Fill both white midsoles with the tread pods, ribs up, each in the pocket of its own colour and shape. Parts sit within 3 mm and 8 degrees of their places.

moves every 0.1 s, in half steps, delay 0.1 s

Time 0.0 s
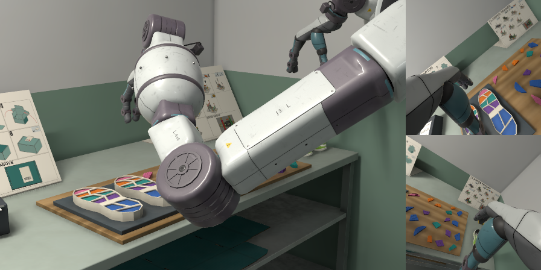C514 R578557663500600500440500580119t521486652i530630654m506630655e700548653 L462580590500600500561500420119t521513652i530370654m506370654e498583472

hold
Li499500500m500502500
Li497500500m500524498
Li494500500m500554482
Li493500499m502567454
Lm503549448
Lm502521463
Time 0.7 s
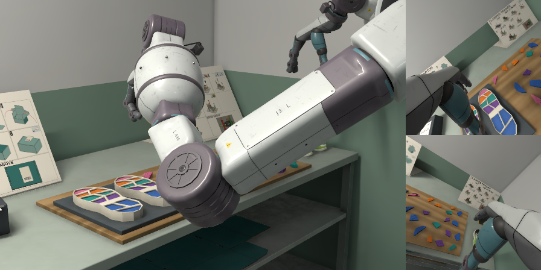C514 R578557663500600500440500580119t521486652i530630654m506630655e700548653 L462580590500600500561500420086t521514652i523374654m507441613e498583472

hold
Lm500502492
Lm500500494
B502502497
Lm500500498 B506508488
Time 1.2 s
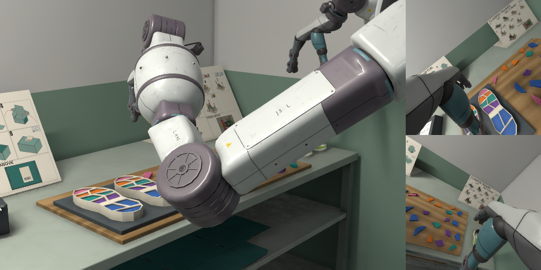C514 R579557663500600500440500580119t521486652i530630654m506630655e700548653 L462580590500600500560500420083t521514652i522375654m508445594e497583472

B513515475
B520522463
B525527455
B528531449
B530533445
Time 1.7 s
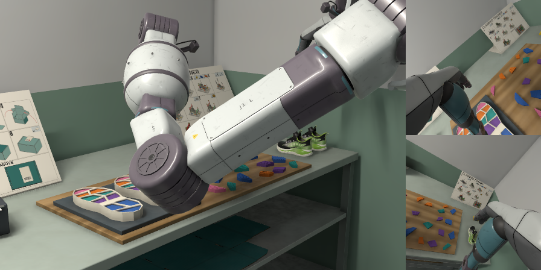C514 R584557672500600500451500587119t521486652i530630654m506630655e704548645 L460580615500600500549500413083t521514652i522375654m508446593e479583493

B530533445
B528530449
B524526456
B519521465
B513514476
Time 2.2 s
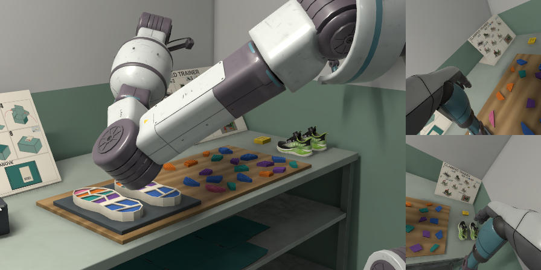C514 R593558682500600500467501595119t521486652i530630654m506630655e707548635 L461581647500600500534500406083t521514652i522375654m508446593e459583524

B506507489
hold
hold
hold
hold
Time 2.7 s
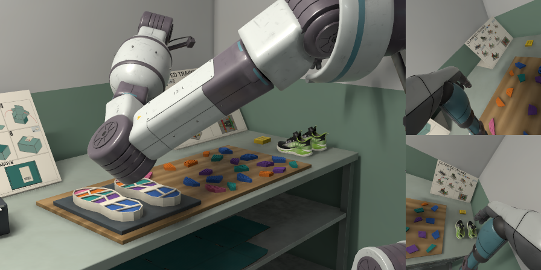C514 R596557682500600500469500595119t521486652i530630654m506630655e707548634 L462580650500600500532500405083t521514652i522375654m508446593e457583527

hold
hold
hold
hold
hold
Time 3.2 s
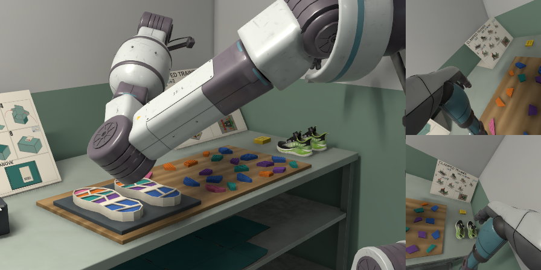C514 R595557682500600500469500595119t521486652i530630654m506630655e707548634 L462580650500600500532500405083t521514652i522375654m508446593e457583527

hold
L498504501500504500500t500498501i499503501
L497506500500508500500t500494501i499507500
L499508498500512500500t500491501i500509500
L498510497500514500500t500489501i500510500
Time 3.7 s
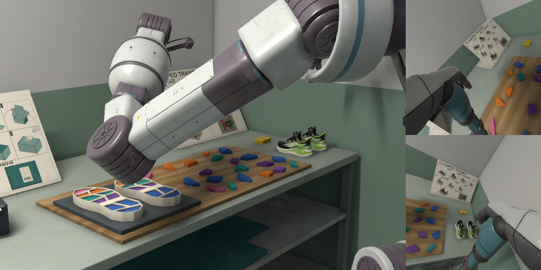C514 R595557682500600500469500595119t521486652i530630654m506630655e707548634 L462581650500600500527500404075t521509653i521382655m508446593e457583526

L498514497499520498500t500489501i500509500
L498518497500526500500i500510500
L496522495500530500500t500496499i500510496
L495524496502534499500t500494499i501510490
L495526496502538499500t500491499i502510485
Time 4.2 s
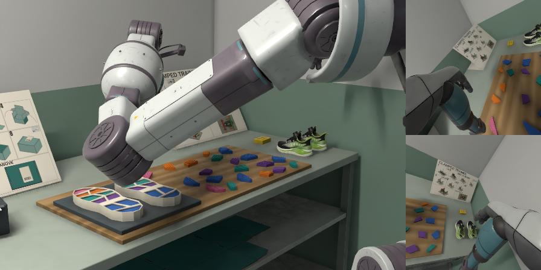C514 R595557682500600500469500595119t521486652i530630654m506630655e707548634 L461586649500600500503500400053t522496654i522399651m508446593e455582522

L494530495499542498500t500491498i503509484
L495534494499544498500t500491493i502509490
L494534495502546499500t502490486i502509496
L495536494502546499500t502489482i501510500
L495534494500546500500t502490487i501505500
